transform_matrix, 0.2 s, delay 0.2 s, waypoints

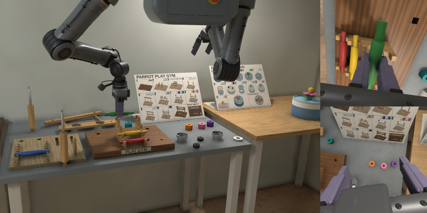R 409 -257 435, 47 17 -87, 34 -94 0, 94. L 268 208 167, 0 1 -100, 100 5 0, 19. Base. Camera -1145 481 615, 91 -30 -28, -31 -95 3
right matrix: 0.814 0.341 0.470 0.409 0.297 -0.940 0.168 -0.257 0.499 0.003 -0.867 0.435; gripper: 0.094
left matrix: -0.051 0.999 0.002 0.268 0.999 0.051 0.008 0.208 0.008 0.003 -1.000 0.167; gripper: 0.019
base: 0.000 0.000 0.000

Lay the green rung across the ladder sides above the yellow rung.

right matrix: 0.815 0.339 0.470 0.409 0.294 -0.941 0.168 -0.257 0.499 0.001 -0.867 0.435
left matrix: -0.044 0.999 -0.001 0.261 0.999 0.044 0.005 0.160 0.005 0.000 -1.000 0.132; gripper: 0.000
